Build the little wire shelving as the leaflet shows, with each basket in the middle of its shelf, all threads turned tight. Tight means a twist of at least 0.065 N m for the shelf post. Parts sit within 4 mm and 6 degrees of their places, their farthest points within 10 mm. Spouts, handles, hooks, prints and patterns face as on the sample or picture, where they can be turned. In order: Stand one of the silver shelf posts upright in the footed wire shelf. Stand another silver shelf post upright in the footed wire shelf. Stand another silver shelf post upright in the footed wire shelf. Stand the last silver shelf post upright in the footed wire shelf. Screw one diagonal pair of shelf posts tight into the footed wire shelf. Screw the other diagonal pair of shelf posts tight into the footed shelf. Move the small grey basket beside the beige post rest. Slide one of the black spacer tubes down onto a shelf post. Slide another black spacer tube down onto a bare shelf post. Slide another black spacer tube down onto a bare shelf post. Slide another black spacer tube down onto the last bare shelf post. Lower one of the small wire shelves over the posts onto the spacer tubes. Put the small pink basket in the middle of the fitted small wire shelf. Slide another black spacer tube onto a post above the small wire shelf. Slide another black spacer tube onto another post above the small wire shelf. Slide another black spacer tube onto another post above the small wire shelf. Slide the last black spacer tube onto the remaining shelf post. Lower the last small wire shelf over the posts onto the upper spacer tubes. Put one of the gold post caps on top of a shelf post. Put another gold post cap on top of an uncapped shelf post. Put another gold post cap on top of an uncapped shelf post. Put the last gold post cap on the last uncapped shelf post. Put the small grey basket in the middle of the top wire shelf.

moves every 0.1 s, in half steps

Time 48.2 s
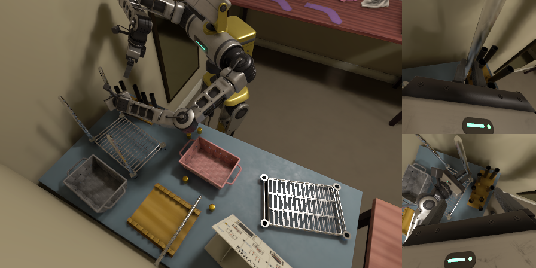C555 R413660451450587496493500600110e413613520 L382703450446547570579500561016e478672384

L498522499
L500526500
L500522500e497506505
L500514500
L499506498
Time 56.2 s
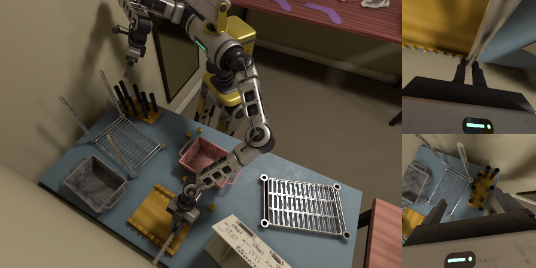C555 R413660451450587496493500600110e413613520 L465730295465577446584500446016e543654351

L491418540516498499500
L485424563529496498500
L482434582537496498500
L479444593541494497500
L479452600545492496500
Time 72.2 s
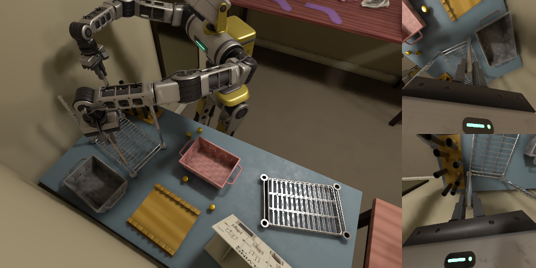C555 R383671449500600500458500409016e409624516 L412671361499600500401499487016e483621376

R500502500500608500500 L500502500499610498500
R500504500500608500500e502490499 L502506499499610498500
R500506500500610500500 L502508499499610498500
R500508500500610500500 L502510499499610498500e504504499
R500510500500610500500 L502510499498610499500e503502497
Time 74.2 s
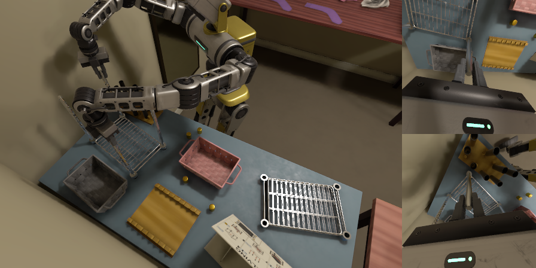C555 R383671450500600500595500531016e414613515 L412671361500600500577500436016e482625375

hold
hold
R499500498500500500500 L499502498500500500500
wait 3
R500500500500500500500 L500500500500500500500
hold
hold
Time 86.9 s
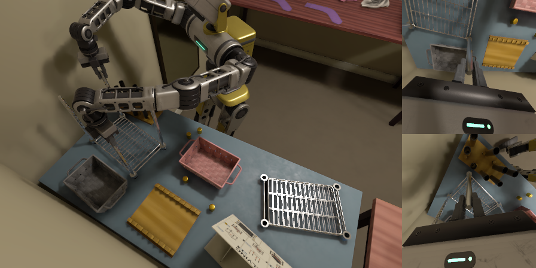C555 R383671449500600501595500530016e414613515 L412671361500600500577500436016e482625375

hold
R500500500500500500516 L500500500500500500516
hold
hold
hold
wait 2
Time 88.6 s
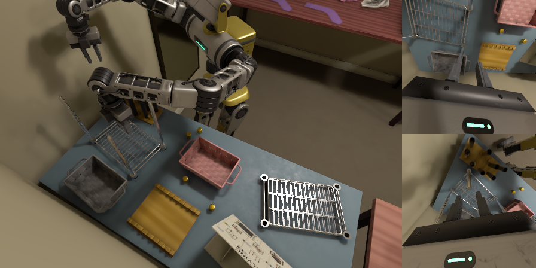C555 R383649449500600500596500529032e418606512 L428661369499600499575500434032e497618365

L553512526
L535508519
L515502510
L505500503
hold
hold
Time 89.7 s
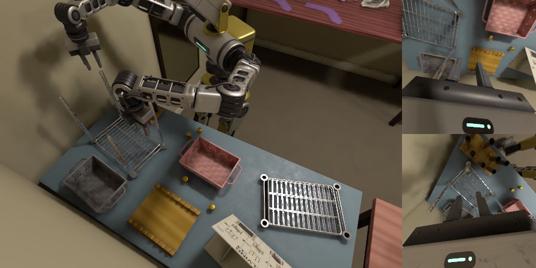C555 R386649436500600500593500538032e415606504 L445662365500600500581500442032e514618360

R501500498 B502500561
B502500567
R502500499 B503500571
B503500572
B503500569
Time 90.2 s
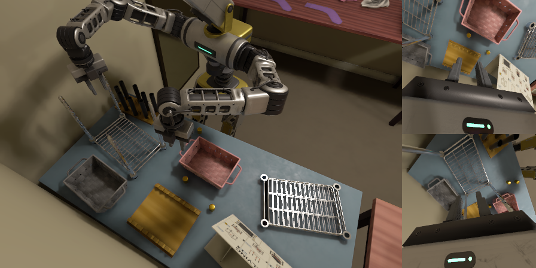C555 R401649401500600500579500561032e411606475 L477662348500600500594500465032e544619362

B502500564
B502501556
B502501546
B501500534
B500500521
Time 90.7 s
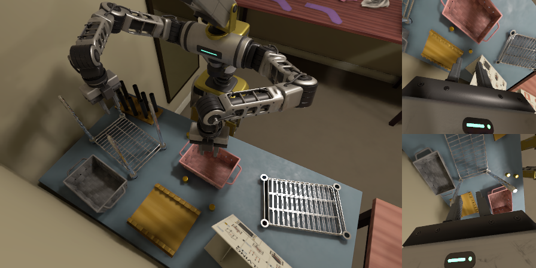C555 R417649381500600500567500574032e414606453 L500662342500600500599500483032e566619369

R497500503500500500500 L496498501 B500500508
R497500503
hold
hold
hold
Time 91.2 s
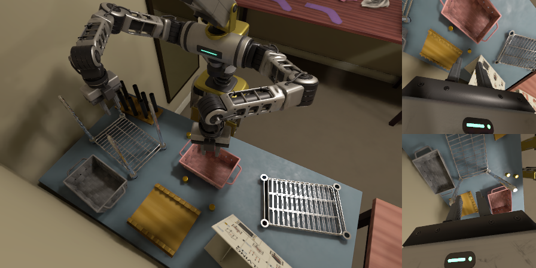C555 R417649381500600500566500575032e414606452 L501662342500600499599500483032e567618369

R485502506500496500500 L488500510500498500500
R465504514500486500500 L473502520498492501500
R441506521501460502500 L450504529493472504500
R427506523502434501500 L435508529488452508500
R426506523502416501500 L432510524486432510500e458482506
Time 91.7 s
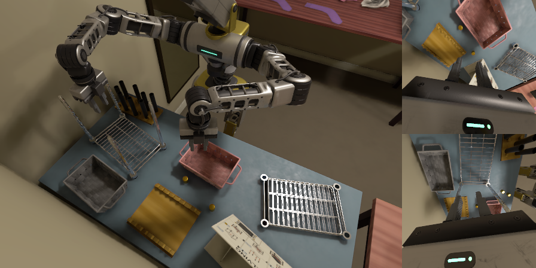C555 R403651385499600501534499594032e409609455 L489663348497600493599504510032e561617369

R431508522502406501500 L433508519487418512500e455480509
R438506522502400501500 L438506518490412515500e455480511
R444506522504400501500 L446504515492410517500
R448506523504400501500e487510512 L451500516493408519500
R451506524504400499500e487508514 L454500519495408520500
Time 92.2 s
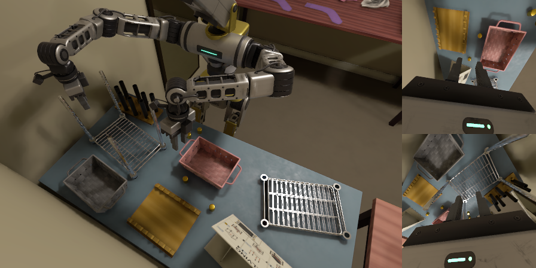C555 R387652391497600502444497583032e404613459 L473664353494598480556520580032e549612372

R451504524502400499500e485512515 L457498523500410521500
R453506524502400499500e487510514 L458496527502410522500
R455504525504400499500e489508512 L461494530502410522500
R457502525504400499500e491508511 L464492533504410522500
R459504524503400497500e493510510 L465492537507408523500
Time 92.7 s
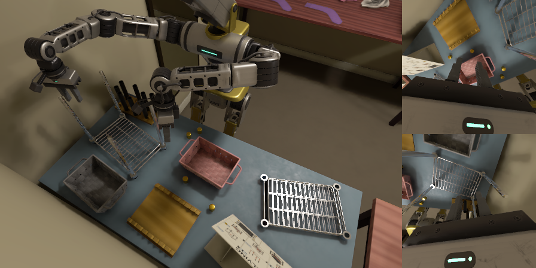C555 R375653398497600502401497512032e401616463 L463663360494597476480522596032e539608377

R458504527503400497500e493508510 L465492539509408523500
R458502527501400498500 L466490543510410520500
R460500526502400499500 L468488547512410520500
R460500526502400499500 L471486550514410519500e469480530
R459500524501400498500 L472486554513410517500
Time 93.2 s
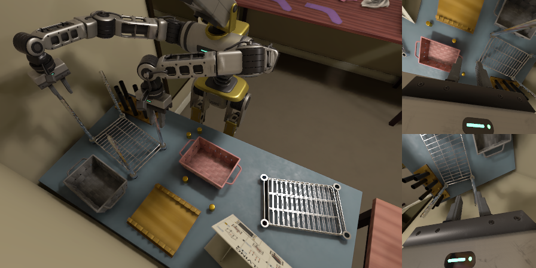C555 R362654406498600501440500420032e399618465 L453660374494598481408502538032e529603384

R459500524501400498500 L473486558514410513500
R460504522501404498500 L474488562515410510500
R464510519499416498500 L475490565517410508500e471486535
R471514515499430498500 L478492569518412505500e471486535
R478522510499452498500 L481496566516420504500e475490530
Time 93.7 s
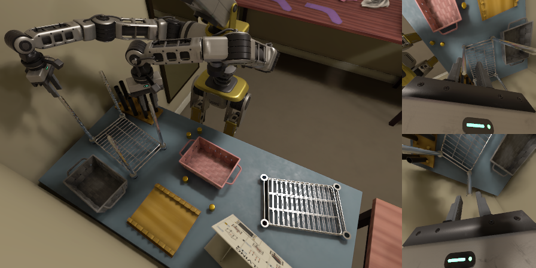C555 R353656411500600500509500400032e398621463 L447657390498600492407495463032e520600393

R488526503500474500500 L485502558515432500500e478496525
R496518501500490500500 L491510540510452499500
R498506501 L494516524506472498500
L499512513504488499500
hold
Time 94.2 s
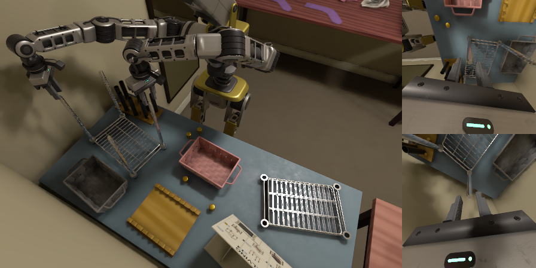C555 R352660411500600500521500402032e398623464 L444659400500600500429500430032e516600397

L500500500
hold
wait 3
R500516500500490500500 L498518499500492500500
R499532498500484500500 L497534497500486500500
R498540499500488500500 L498540499500490500500
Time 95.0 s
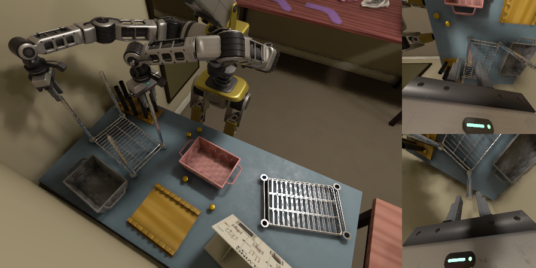C555 R352663411500600500527500404032e396625465 L444663400500600500433500426032e516601396

R498540501e490510515 L499538498
R500532500 L500532500
R500524500 L500524500
R502514499 L500514500
R500504500500500500480 L500504500500500500480
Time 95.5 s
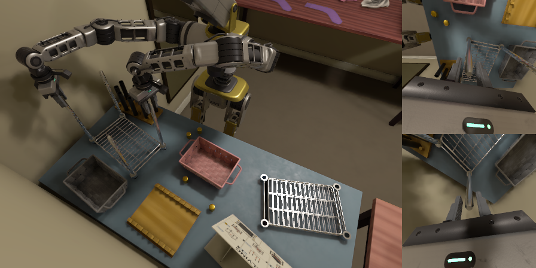C555 R351671411500600500529500404032e395627468 L444671400500600500434500425032e515603395

R500500500500502500500
R500500500500510500500 L500500500500510500500
R500500500500546500500 L500500500500548500500e501504496
R500500500500586500500 L500500500500586500500
R500500500500604500500 L500500500500604500500
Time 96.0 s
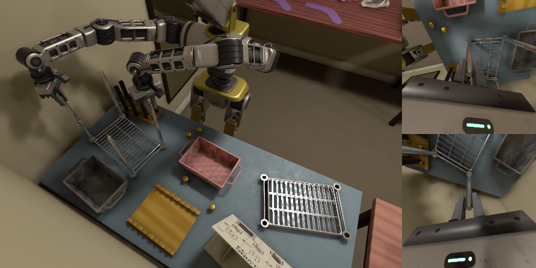C555 R351671411500600500494500400016e395627467 L444671400500600500412500452016e515605393

R500500500500608500500 L500500500500608500500e503520482
R501500502500610500500 L500500500500608500500
R501500502500610500500e501492502 L500500500500610500500e502518487
R500502500501610502500 L502502499500610500500
R500504500501610502500 L501504502500610500500
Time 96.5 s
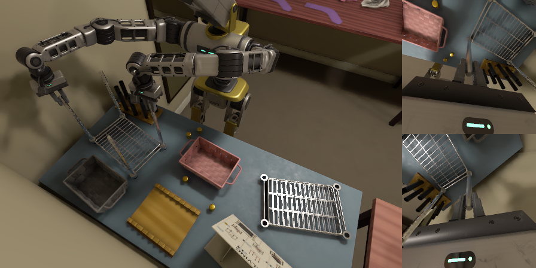C555 R351671411500600500411500455016e395626468 L444671399500600500414500552016e515611389

R500508500501610502500 L500506500500608500500e501520487
R501510502501610502500 L502508499500608500500
R501510502500608500500 L502510499500610500500
R500510500502608499500e501498502 L502510499500610500500e500520492
R500510500502610499500e501496502 L502510499500610500500e500516494
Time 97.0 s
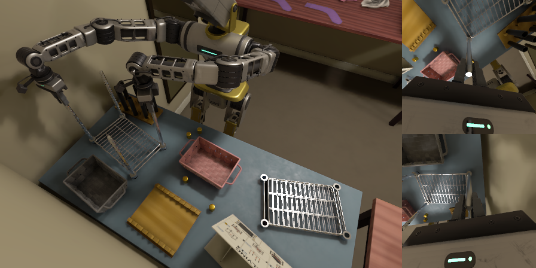C555 R351671411500600500416500554016e395626468 L444671400500600500502500600016e515616386

R501510502500610500500e499498502 L502510499500610500500e499518490
R501510502502610499500 L502510499500610500500e499522490
R501510502502610499500 L502510499500610500500e500518492
R501510502502610499500 L501510498500610500500e500514494
R500510500502608499500 L501510498500608500500
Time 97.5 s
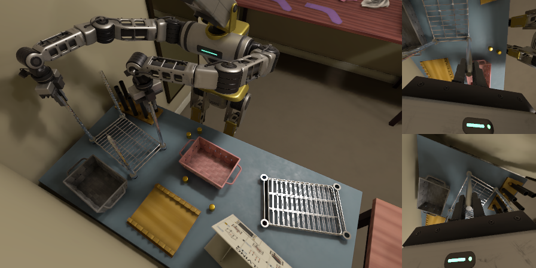C555 R351671411500600499506501600016e395625468 L444671400500600500588500548016e514620384

R502510499502608499500 L501510498500608500500
R502510499502610499500 L501510498500610500500
R500510500502610499500e499496504 L501510498500610500500e501514498
R500510500502610499500e501496504 L499510498498610501500e499510498
R500510500502610499500e501498502 L499510498498610501500e499514498
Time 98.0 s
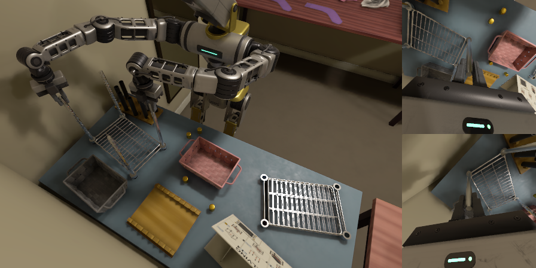C555 R351671411500600500589500545016e395625468 L444671400500600500586500448016e514624383

R500510500500602500500e499500502 L499510498500602500500e501512496
R500510500502562499500 L499510498500562500500
R500510500502520499500 L499510498498522501500
hold
hold
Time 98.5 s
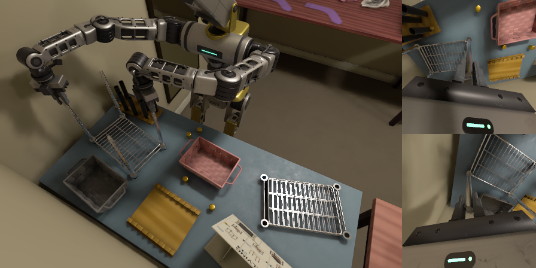C555 R351671411500600500600500498016e396624467 L444671400500600500551500414016e513625383

R498502499500500500500 L499500498500500500500
hold
hold
R500502500
R500502500500496500511 L499502498500496500511
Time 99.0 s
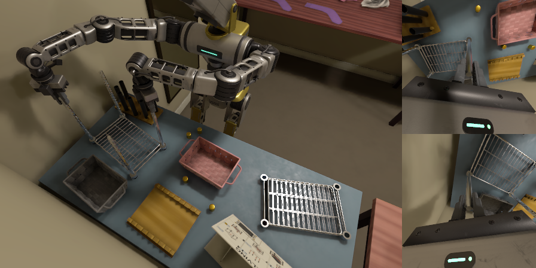C555 R351671411500600500600500498017e396624467 L444671400500600500551500414016e513625383

R500504500500462500500 L500504500500460500500
R500508500500418500500 L500506500500416500500
R500506500500396500500 L500506500500396500500e502490501
R500500500500390500500 L498502501500392500500
R502498499500390500500 L501498502500390500500
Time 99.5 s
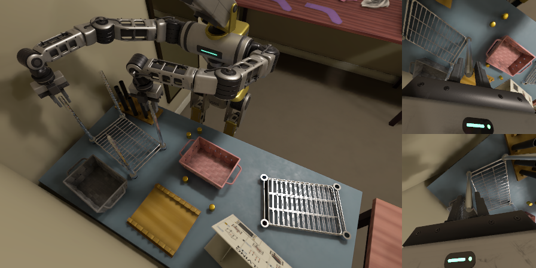C555 R351672411500600500569500572027e395626468 L444672399500600500598500480027e514624383

R500500500500390500500e502498499 L501498502500390500500e503484503
R501500502502390499500 L500500500500392500500
R500498500500392500500 L500500500500392500500
R500500500500392500500 L500498500500390500500e502482506
R500500500500390500500 L500498500500390500500
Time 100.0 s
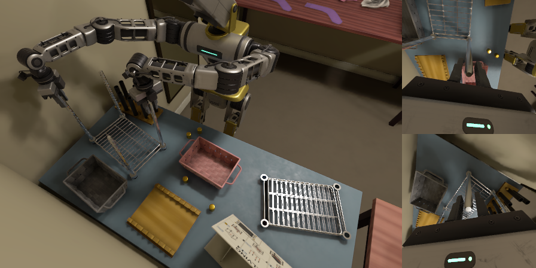C555 R351672411500600500472500596027e395626468 L444672399500600500567500574027e514620384

R500498500500390500500 L500498500500390500500
R500498500502390499500e501498498 L500500500500390500500e503482510
R500500500502390499500 L498500501500390500500
R500498500500390500500 L500498500500390500500
R500500500500392500500 L500500500501392502500e502482508
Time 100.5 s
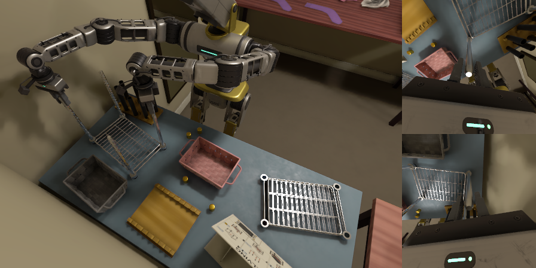C555 R351671411500600500403500524027e395627468 L444671400500600500469500595027e515616386

R500500500500392500500 L500500500501392502500
R500498500500390500500e501498498 L500498500500390500500e501478512
R500500500500390500500 L500498500502390499500
R500498500500390500500 L500498500500390500500e501480512
R500500500502390499500 L500500500500390500500
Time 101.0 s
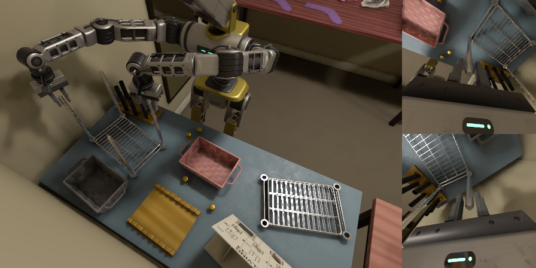C555 R351671411500600500431500428027e394627468 L444671399500600500402500520027e515610389

R500500500502390499500 L500500500500392500500e501478516
R500500500499390498500 L500500500500392500500
R498498501500390500500e500496500 L500498500501390502500e501476518
R498498501500394500485 L500498500500394500485
R502498499500430500500 L500498500500430500500
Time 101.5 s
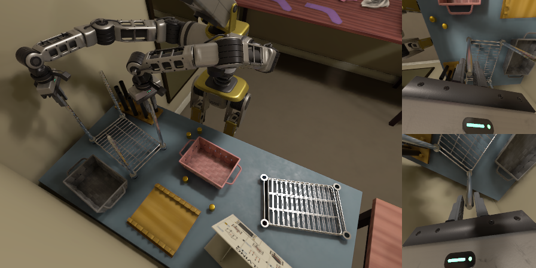C555 R351671411500600500517500401025e395627467 L444671400500600500425500434018e515604394

R500502500500478500500 L500500500500478500500
R500502500500534500500 L500500500500534500500
R500502500500580500500 L500500500500580500500e502514487
R500502500500602500500 L500500500500602500500
R500502500500608500500e499494504 L500500500500608500500e504520484
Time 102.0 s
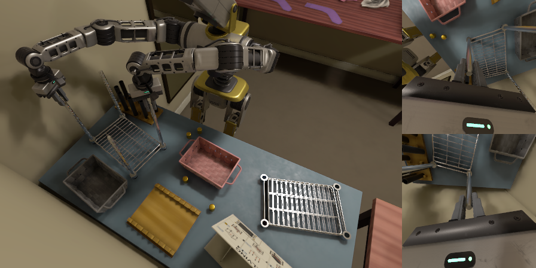C555 R351671411500600500468500405016e395628467 L444671400500600500403500477016e515606392

R500502500500610500500 L500500500500610500500
R500502500501610502500 L500500500500610500500
R501504502501610502500 L500502500500608500500e500520485
R499506502501610502500 L500506500500608500500
R499508502501610502500 L500508500500610500500e499520488
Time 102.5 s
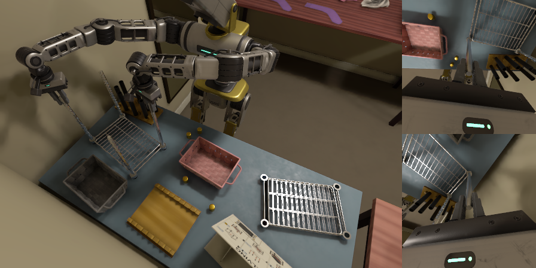C555 R351671411500600500402500480016e395627468 L444671400500600500431500573016e515612388

R500512500501610502500 L500510500500610500500e499518490
R501512502502610499500 L500510500500610500500e499520490
R501512502502608499500 L500510500500610500500e499522490
R501512502502608499500e499496504 L500510500500610500500e500522492
R501512502502610499500e499496504 L500510500500610500500e500520492
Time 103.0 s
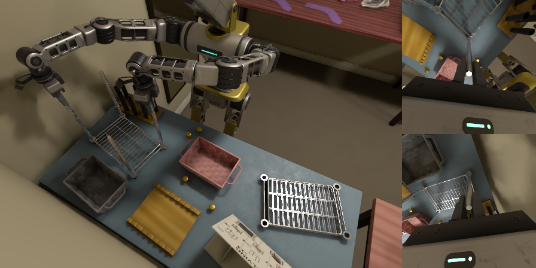C555 R351671411500600500434500575016e395626468 L444671400500600500529500596016e514617386

R501512502502610499500e499500502 L500510500500608500500e500520492
R501512502502610499500e499500502 L500510500500608500500e500518492
R501512502502610499500e499500502 L500510500500610500500e500518494
R501512502502610499500 L500510500500610500500e500518494
R501512502502608499500 L499510498500610500500e500518494
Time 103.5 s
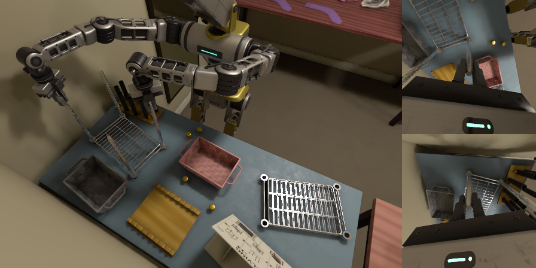C555 R351671411500600500522500597016e395625467 L444671400500600500594500533016e514621384

R501512502502608499500 L499510498498610501500e500514494
R500512500500610500500 L500510500498610501500e500516494
R500512500500610500500 L499510498500610500500e500516494
R500512500500610500500 L499510498500610500500e501512496
R500512500500606500500 L500510500498606501500
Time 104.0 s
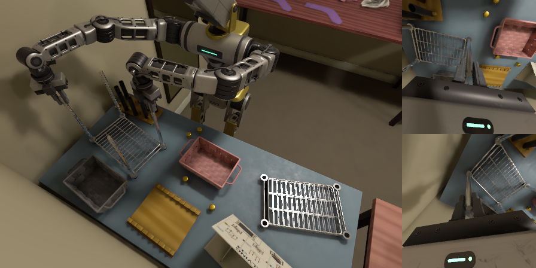C555 R351671411500600500598500520016e396624467 L444671400500600500569500427016e513624383

R500512500500572500500 L500510500498572501500
R500512500500528500500 L499510498500528500500
hold
hold
R499502498500500500500 L499500498500500500500
hold
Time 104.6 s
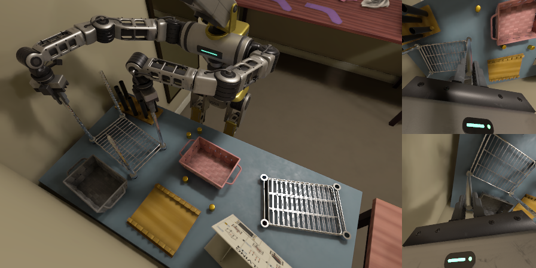C555 R351671411500600500600500497016e396624467 L444671400500600500551500414016e513626383

hold
hold
R500500500500500500500 L500500500500500500500
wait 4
R500506500500452500511 L500504500500452500511
R500510500500404500500 L500508500500406500500
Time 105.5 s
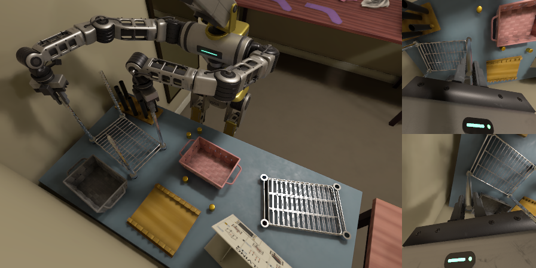C555 R351671411500600500599500511027e395625468 L444671400500600500563500422019e513625383

R500508500500390500500 L500508500500392500500e504492501
R500502500500390500500 L500504500500390500500e505484503
R501498502502390499500 L500498500500390500500
R500498500502390499500 L500498500500390500500
R500500500500390500500e502498499 L500500500500390500500e502484501
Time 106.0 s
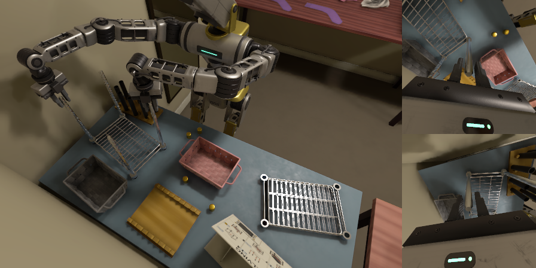C555 R351672411500600500540500592027e395627468 L444672400500600500599500515027e514623384

R500500500499392498500 L500500500500390500500
R500498500500392500500 L500498500500390500500
R500500500500390500500 L500500500500392500500e502484506
R500500500500390500500 L500500500500392500500
R500498500500390500500 L500498500500390500500
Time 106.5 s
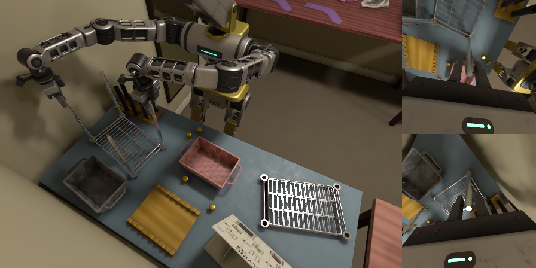C555 R351672411500600500449500586027e395627468 L444672399500600500546500589027e515619385

R500498500500390500500e501496498 L500498500500390500500e502482508
R500500500500390500500 L500498500500390500500
R500498500500392500500 L500498500500390500500e503480510
R500500500502392499500 L500500500500392500500
R500500500502390499500 L500500500500392500500
